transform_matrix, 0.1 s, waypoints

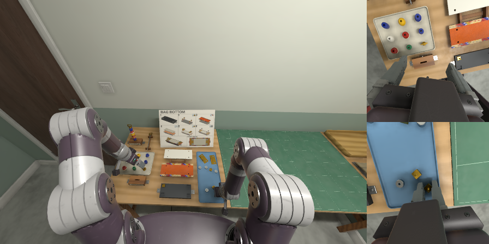R 320 -201 30, 30 1 -95, 5 -100 0, 20. L 411 289 192, 23 -11 -97, -40 -92 1, 94. Base. Camera 25 3 886, 72 2 -69, 3 -100 0
right matrix: 0.953 0.046 0.299 0.320 0.045 -0.999 0.010 -0.201 0.299 0.004 -0.954 0.030; gripper: 0.020
left matrix: 0.888 -0.395 0.234 0.411 -0.381 -0.919 -0.106 0.289 0.257 0.005 -0.966 0.192; gripper: 0.094
base: 0.000 0.000 0.000

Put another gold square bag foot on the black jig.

right matrix: 0.953 0.045 0.300 0.320 0.044 -0.999 0.009 -0.201 0.300 0.004 -0.954 0.031; gripper: 0.000
left matrix: 0.888 -0.395 0.237 0.411 -0.381 -0.919 -0.103 0.290 0.258 0.002 -0.966 0.191
base: 0.001 0.000 0.001
